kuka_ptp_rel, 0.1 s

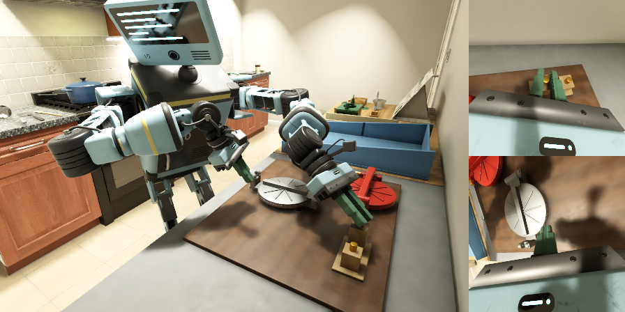R joints 118 31 -77 106 84 -72 -126, 531 -23 110, 24 45 -86, 40 -85 -34, 0. L joints 124 7 -102 55 -132 54 -109, 809 76 100, 82 5 -56, 7 -100 0, 12. Torso joints 361. Base. Camera 1063 -402 452, -78 49 -39, 54 84 -3

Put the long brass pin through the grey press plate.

L: PTP_REL {A1 0.52, A2 0.06, A3 0.23, A4 0.12, A5 0.50, A6 0.36, A7 -0.46}
L: GRIP(0.0)
